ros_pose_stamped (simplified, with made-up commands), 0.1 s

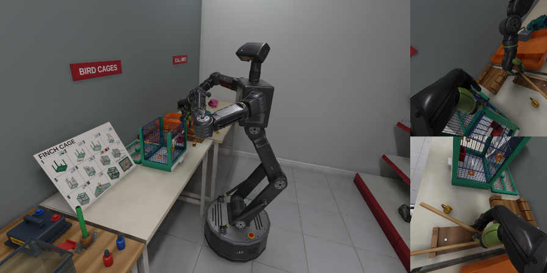R 427 -214 97, -27 -4 -96, 71 67 -23, 5, tips 15 36 124, 24 56 126, 6 56 125, -10 43 56, -22 42 51. L 436 -13 276, 18 -18 -97, -68 68 -26, 11, tips 15 -28 124, 15 -65 125, 7 -43 74, -10 -40 66, -21 -39 60. Base. Camera 285 1256 691, 1 -91 -41, -100 -3 5
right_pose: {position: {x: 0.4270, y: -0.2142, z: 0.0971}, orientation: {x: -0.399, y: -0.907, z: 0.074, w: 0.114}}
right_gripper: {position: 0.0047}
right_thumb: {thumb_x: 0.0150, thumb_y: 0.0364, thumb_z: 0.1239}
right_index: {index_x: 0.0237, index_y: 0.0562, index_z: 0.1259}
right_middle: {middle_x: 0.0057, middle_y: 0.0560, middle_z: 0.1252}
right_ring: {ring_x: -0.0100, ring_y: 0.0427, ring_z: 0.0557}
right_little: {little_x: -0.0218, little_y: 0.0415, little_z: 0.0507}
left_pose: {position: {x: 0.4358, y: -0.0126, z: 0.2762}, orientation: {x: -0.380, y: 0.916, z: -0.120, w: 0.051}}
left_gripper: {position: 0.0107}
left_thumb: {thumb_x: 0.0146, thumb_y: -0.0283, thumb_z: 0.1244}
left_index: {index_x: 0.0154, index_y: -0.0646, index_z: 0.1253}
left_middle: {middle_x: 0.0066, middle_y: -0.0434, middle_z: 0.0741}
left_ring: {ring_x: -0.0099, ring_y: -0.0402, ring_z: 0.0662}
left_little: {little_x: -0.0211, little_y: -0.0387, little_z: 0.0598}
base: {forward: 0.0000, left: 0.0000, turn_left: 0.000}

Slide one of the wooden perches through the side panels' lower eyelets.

right_pose: {position: {x: 0.4288, y: -0.2144, z: 0.0982}, orientation: {x: -0.503, y: -0.847, z: 0.097, w: 0.142}}
right_gripper: {position: 0.0000}
right_thumb: {thumb_x: 0.0162, thumb_y: 0.0502, thumb_z: 0.1191}
right_index: {index_x: 0.0219, index_y: 0.0488, index_z: 0.1223}
right_middle: {middle_x: 0.0061, middle_y: 0.0496, middle_z: 0.1216}
right_ring: {ring_x: -0.0101, ring_y: 0.0433, ring_z: 0.0554}
right_little: {little_x: -0.0211, little_y: 0.0407, little_z: 0.0512}
left_pose: {position: {x: 0.4313, y: -0.0236, z: 0.2741}, orientation: {x: -0.380, y: 0.916, z: -0.121, w: 0.051}}
left_thumb: {thumb_x: 0.0148, thumb_y: -0.0288, thumb_z: 0.1244}
left_index: {index_x: 0.0144, index_y: -0.0652, index_z: 0.1253}
left_middle: {middle_x: 0.0066, middle_y: -0.0433, middle_z: 0.0741}
left_ring: {ring_x: -0.0099, ring_y: -0.0403, ring_z: 0.0658}
left_little: {little_x: -0.0208, little_y: -0.0386, little_z: 0.0598}
base: {forward: -0.0001, left: 0.0000, turn_left: 0.000}
